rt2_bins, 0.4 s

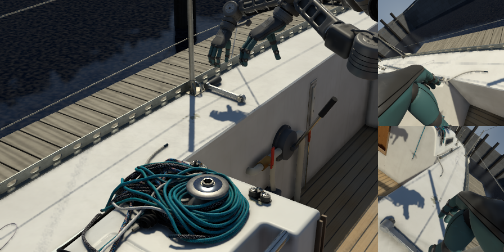R 453 -681 160, 1 1 -100, 76 65 2, 56, tips 15 12 124, 21 82 125, 4 82 125, -12 83 122. L 521 -72 408, 0 0 -100, -100 0 0, 96, tips 15 12 123, 21 -106 124, 4 -106 125, -13 -107 122. Base. Camera 1145 1488 1056, -21 -86 -47, -97 25 -2

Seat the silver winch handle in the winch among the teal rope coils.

0 128 128 103 128 128 128 107 128 128 128 128 128 128 128 128 128 128 128 128 128 128 103 128 128 128 0 128 128 128 128 128 128 128 128 128 128 128 128 128 128 128
